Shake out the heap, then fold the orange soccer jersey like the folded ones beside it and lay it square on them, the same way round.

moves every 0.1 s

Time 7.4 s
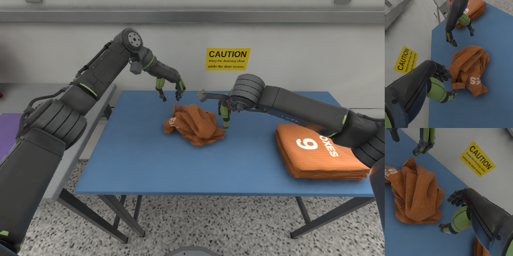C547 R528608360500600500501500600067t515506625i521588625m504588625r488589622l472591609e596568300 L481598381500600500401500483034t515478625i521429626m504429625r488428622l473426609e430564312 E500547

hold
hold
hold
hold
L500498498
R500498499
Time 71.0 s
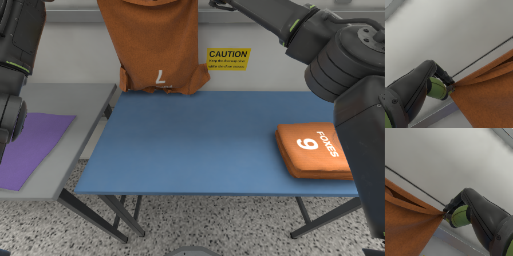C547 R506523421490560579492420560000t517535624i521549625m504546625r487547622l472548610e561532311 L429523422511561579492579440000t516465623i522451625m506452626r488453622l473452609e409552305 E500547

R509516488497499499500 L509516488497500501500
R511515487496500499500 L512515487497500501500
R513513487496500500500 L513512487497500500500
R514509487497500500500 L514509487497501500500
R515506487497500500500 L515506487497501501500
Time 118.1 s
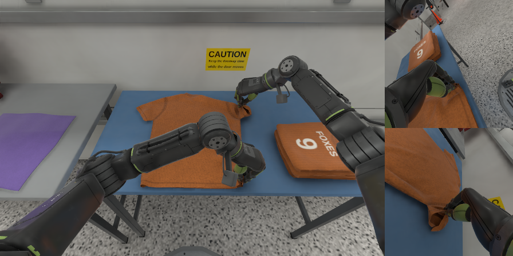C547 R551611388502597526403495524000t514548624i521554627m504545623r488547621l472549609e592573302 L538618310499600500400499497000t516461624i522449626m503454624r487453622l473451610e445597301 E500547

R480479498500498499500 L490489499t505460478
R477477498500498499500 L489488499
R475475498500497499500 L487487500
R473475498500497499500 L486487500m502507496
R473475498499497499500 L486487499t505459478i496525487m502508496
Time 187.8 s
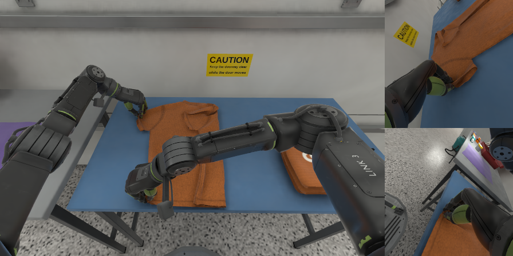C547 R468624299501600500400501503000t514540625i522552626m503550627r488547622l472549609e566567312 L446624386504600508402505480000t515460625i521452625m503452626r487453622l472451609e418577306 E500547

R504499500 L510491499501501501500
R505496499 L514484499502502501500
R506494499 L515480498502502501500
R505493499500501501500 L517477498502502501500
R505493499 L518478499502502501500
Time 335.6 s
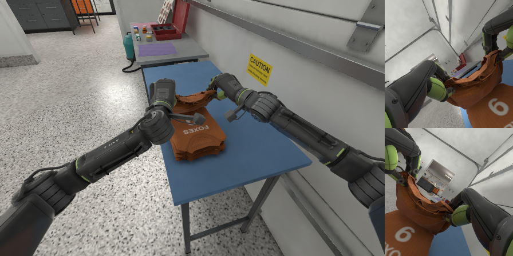C542 R518582391456564563464423553000t517535625i521551626m504549624r487547622l472588610e598582294 L483579380499564577501577436002t515470624i521453625m506452626r488454622l472412610e417594297 E500542

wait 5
R499498499
hold
hold
hold
hold
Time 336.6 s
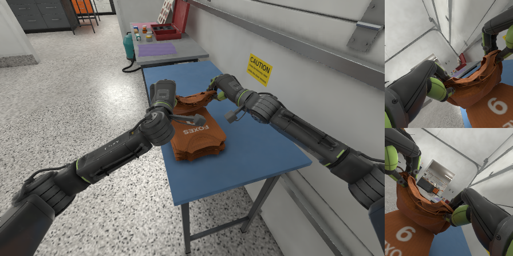C542 R517582391456564563464423553000t517535625i521551626m504549624r487547622l472588610e598583294 L483579380499564577501577436002t515470624i521453625m506452626r488454622l472412610e417594297 E500542

R502500494501500500500 L501501493501500500500
R504502489502500501500 L503503488502500500500
R506504485502500501500 L505505484502500500500
R506504484502500501500 L506506483503500500500
R506505483503500502500 L505507482503500500500e500507494
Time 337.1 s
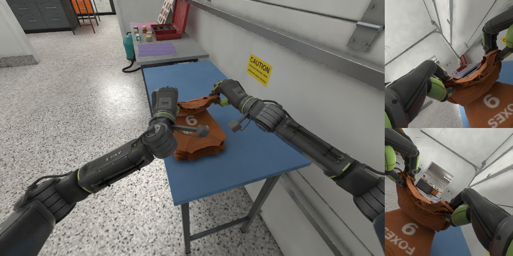C542 R520584385455561565465421550000t517535625i521551626m504549624r487547622l472588610e601588289 L486582373499561579501579439002t515470624i521453625m506452626r488454622l472412610e417598295 E500542

R506506483503500502500 L505508482503500500500e499507494
R506507484503500502500 L505508484503500500500
R505507485 L504510486503499500500
R504509487502500501500 L504510487503499500500
R504510489503500502500 L504512488503500500500
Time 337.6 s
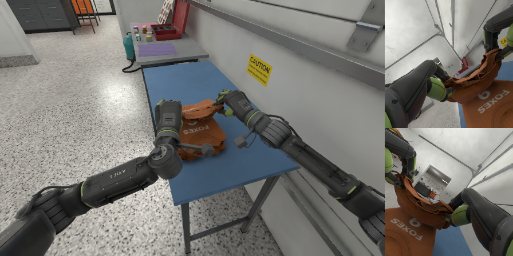C542 R523588378453557567467418547000t517536625i521551626m504549624r487547622l472588610e603596280 L488587367498557582501582443002t515470624i522453625m506452626r488454622l472412610e418603291 E500542

R503513490503500502500 L503514489503500500500
R503515490503500502500 L502517490503500500500
R502515491503500502500 L502517491503500501500
R502515491502500502500 L502516491503500501500e498506493
R502513492502500501500 L502514492503500500500
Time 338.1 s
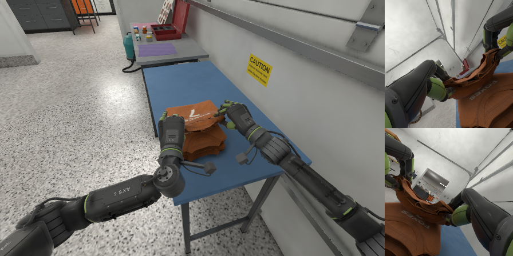C542 R524597373451552570470414542000t517536625i521551626m504549624r487547622l472588610e602606272 L490596361498552586500586448002t515469624i522453625m506452626r488454622l472412610e417608286 E500542

R502511493502500501500 L501512494
R501506496 L501507496501500500500
hold
hold
hold
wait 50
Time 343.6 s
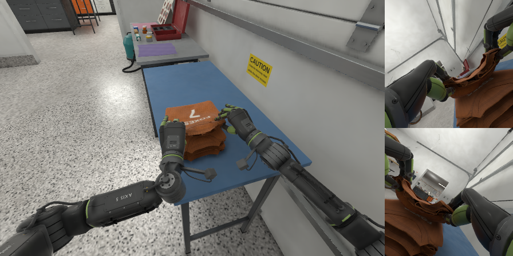C542 R525600372451550571471414541000t517536625i521551626m504549624r487547622l472588610e601608269 L490599360498550586500586450002t515469624i522453625m506452626r488454622l472412610e417609285 E500542

R501501496 L501501496
R503504494 L502503493501500499500
R504505493 L503505492501499499500
R503505493501499501500 L503507492
R502507495 L502507494
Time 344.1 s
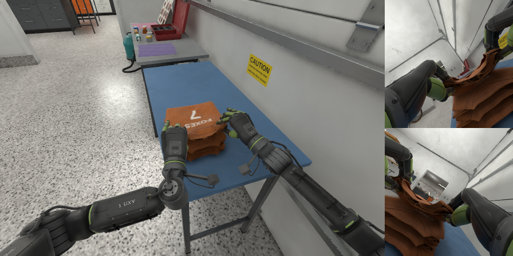C542 R526602369450549571471413540000t517536625i521551626m504549624r487547622l472588610e602610266 L492602357498550587502587450002t515469624i522453625m506452626r488454622l472412610e419611283 E500542

R502508496 L501508496
R501508497 L500509497
R500509498 L500509497
R500509498 L500508497
R500507498 L500506498
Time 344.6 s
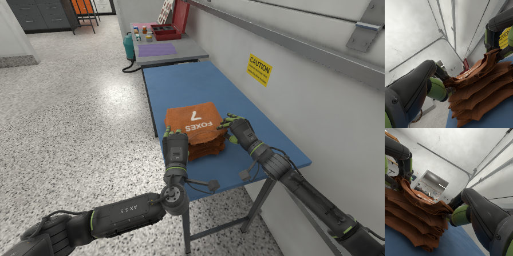C542 R527608368449549571471413540000t517536625i521551626m504549624r487547622l472588610e601612264 L492607356498550587502587450002t515469624i522453625m506452626r488454622l472412610e419613281 E500542

L500503499
L500501499
hold
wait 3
R499498499499500499500t503535482i498480490m501494496r500503500 Lt504467485i497517491m499509494r500497500
R498497500t501516493i500497498m500507500r498513501l500498500 L499498500t502484494i499500498m499495498r498488501l500502500
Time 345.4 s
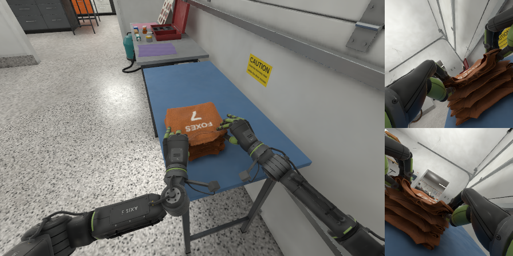C542 R527608368450550570471414541000t517536625i521551626m505550624r487548622l472588610e601612264 L492608356498550587502587450003t515469624i522452625m504451626r488452622l472412610e419614281 E500542

R497496500t499492499i500515501m500515501r499524501l500493500 L499497500t500504500i500481502m499483501r498474502l500507500e500497504
R497496500t498483500i500522500m500518501r500524500l501491500 L499497500500499500500t500512501i500477501m500473502r499477500l500509500
R497495500t498479500i499522498m500517500l502489499 L499496499t500517502i499480500m501478499l502511499
R498494499t499486501i500513499m500513501l500499499 L500496499t500512501i499486499m500489498r501494499l500501499
R499495498i500504499m500507500r501503500l500499499 L500497498t500510501i500494500r501496499l500501499
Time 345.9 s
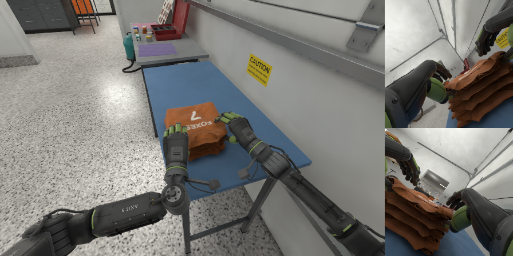C542 R526606368450550570471414541040t515520624i521576625m504573625r487573622l473577610e601611265 L492606356497550587502587450037t515477624i521426625m504424625r487427622l473423610e420613282 E500542

R500496498t500496501 L500497498t500509501i500498500m500501500
R501496497i500499500r500501500 L500496497
R501496496t501500500 L500496496
R501496495t500502500 L501496495t500505500
R501496494 L501496494
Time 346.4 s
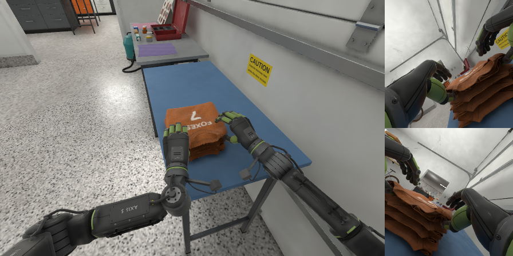C542 R527605367450550570471414541042t515518625i521575625m504575625r487575622l473577609e602611264 L493605355497550587502587450044t515484625i521425625m504425625r487425621l472424609e420613282 E500542

R502497493t500502500 L501497492500500500500t500502500
R503498492 L501498491t501500500
R504498490 L501498489t500499500
R505497489500500499500 L502498488499500500500t500498500
R506498488499500499500 L502498486t500496500
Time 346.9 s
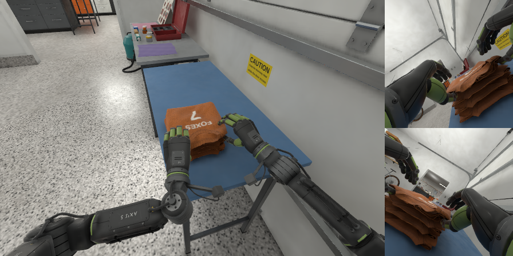C542 R529604362450551570470414541041t515519625i521575625m504575625r487575622l473577609e605610260 L494604350497551586502586449044t515484625i521425625m504425625r487425621l472424609e420614280 E500542

R506498487 L502498485
R506497486 L502498485e501501499
R505497487499499499500 L502497486499500500500
R505496487 L501495487498500500500
R506494488499500499500 L502495486498500500500
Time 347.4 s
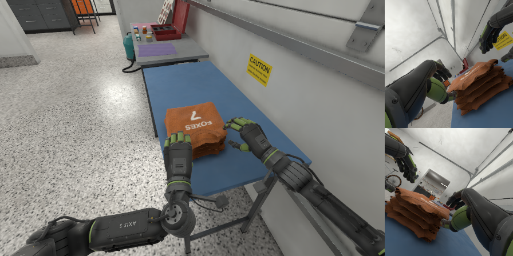C542 R532603355450553569469415543041t515519625i521575625m504575625r487575622l473577609e609608254 L495603342497553585502585447041t515481625i521425625m504425625r487425621l472424609e421616279 E500542

R506493487498500498500 L502493486498500500500
R505491487497500498500 L502491486497500500500
R505490487497500498500 L502489486496500500500
R505490488497500498500 L502490487496500500500
R504490489498500498500 L501491488497500500500
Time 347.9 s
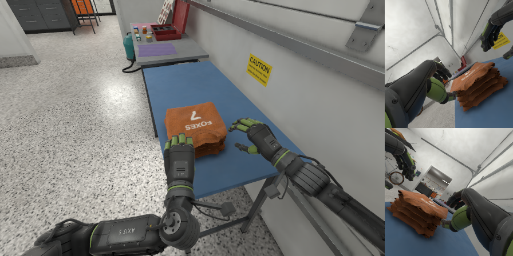C542 R536598349453558566466418547041t515519625i521575625m504575625r487575622l473577609e616602250 L496599335497558582501582442041t515481625i521425625m504425625r487425621l472424609e425618278 E500542

R503491491498500498500 L501492490498500499500
L500495494
R500498499
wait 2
L499499500
hold
L498499501
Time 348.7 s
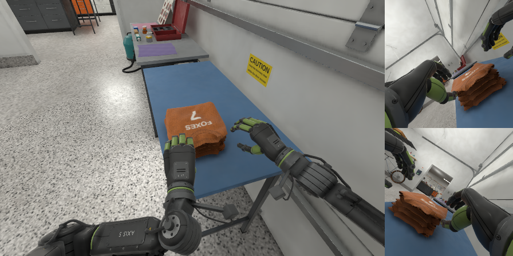C542 R537597347453559565465420548041t515519625i521575625m504575625r487575622l473577609e618599249 L497597333498559581502581441041t515481625i521425625m504425625r487425621l472424609e427618278 E500542

hold
R498499500
hold
hold
R500493499499501500500t500494500i500506500m500506500r500507500l500507500 L494494501499500500500t500506500i500494500m500494500r500494500l500493500e496496505
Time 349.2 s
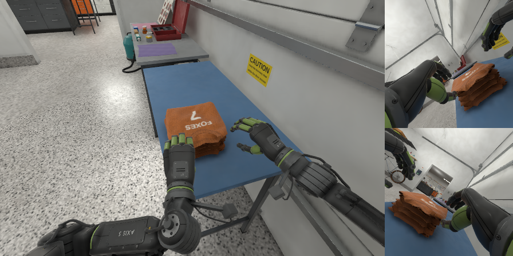C542 R536597347453559565465420548041t515519625i521575625m504575625r487575622l473577609e618599250 L496597333498559581502581441041t515481625i521425625m504425625r487425621l472424609e426618278 E500542

R500488499499502499500t500482500i500518500m500518500r500518500l500514500 L488488502498500500500t500518500i500482500m500482500r500483501l501486500e492493507
R500484500498503499500t500478500i500521500m500521500r500521500l500517498 L484483503498501500500t500521500i500479500m500480500r500479500l501483498
R500483500498503499500 L483481503498501500500m500484500
R500481499498504498500r500507499l500507497 L482480504498501500500m500493500l500493497
R501481499497504498500 L481481505497501500500
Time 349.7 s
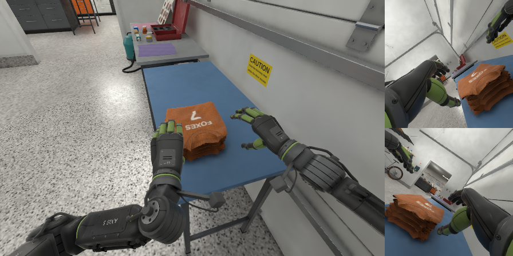C542 R537589347458563566466422553084t515497625i521596625m504596625r487596622l472595607e619597253 L489589335499562579501579438084t515502625i521404625m504404625r487403621l473405607e421614282 E500542

R501480500497504499500 L479482506
R501480500498504499500 L478482506498500500500
R502481501498505498500e502491511 L476484507498501500500l499497499e479485504
R502480502498505498500e501491512 L473486509498501500500e474483501
R503480503498506499500e498493514 L470486511498500500500e471483497
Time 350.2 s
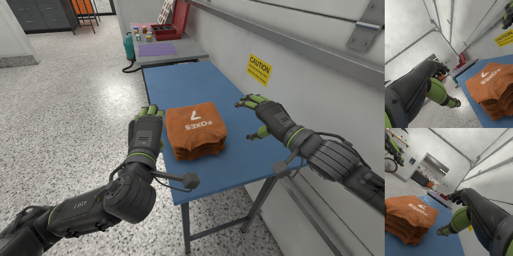C542 R539579348466567566469426559085t515496624i521596625m504597625r487597621l473595607e620592259 L477580339500565576500576435085t515503625i521404625m504403625r487403621l472403606e410607283 E500542

R503480504498507499500 L468487513497500500500
R504479505498507499500 L467487514497501500500
R504479505498506499500 L466487515
R504480505498506499500 L467488514498500500500
R504482505498507499500 L468490513498500500500
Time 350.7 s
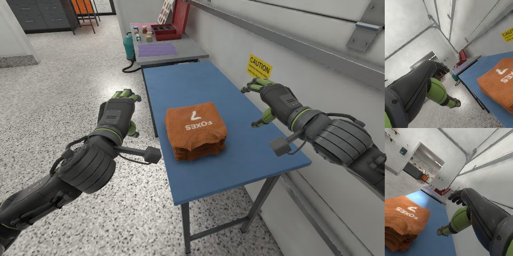C542 R542569351475570567476429566085t515496624i521596625m504597625r487597621l473595607e618589267 L460574347500569572499572431085t515503625i521404625m504403625r487403621l472402606e394597278 E500542

R504484505498506499500 L472490512498500500500e476481488
R503487504498505499500 L477492510e481483489
R502492502 L487494505e489491493
L496497501500500499500
hold
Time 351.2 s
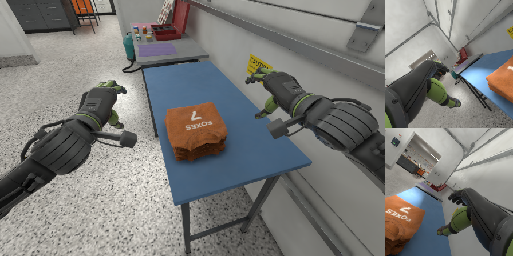C542 R544564353480572566480431569085t515496624i521596625m504597625r487597621l473595607e616587273 L450572351500571570499570429085t515503625i521404625m504403625r487403621l472402606e386591274 E500542

hold
R500498499 L500499499
hold
L500500499
hold
L501500498
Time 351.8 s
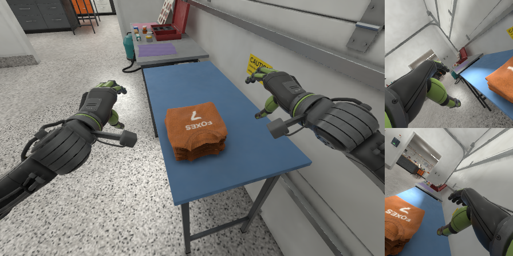C542 R544564353480572567480431569085t515496625i521596625m504597625r487597621l473595607e616587273 L450572351501571571499571429085t515503625i521404625m504403625r487403621l472402606e386591274 E500542

hold
L500499499
hold
hold
hold
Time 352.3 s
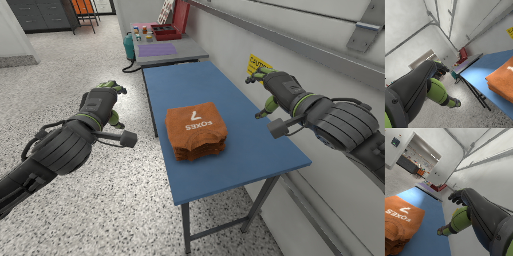C542 R544564353480572567480431569085t515496625i521596625m504597625r487597621l473595607e616587273 L450572351501571570499570429085t515503625i521404625m504403625r487403621l472402606e386591274 E500542

hold
hold
hold
hold
hold
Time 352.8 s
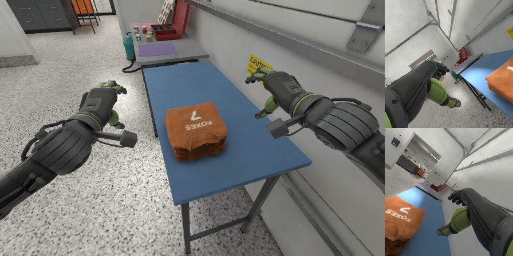C542 R544564353480572567480431569085t515496624i521596625m504597625r487597621l473595607e616587273 L450572351501571570499570429085t515503625i521404625m504403625r487403621l472402606e386591274 E500542

done
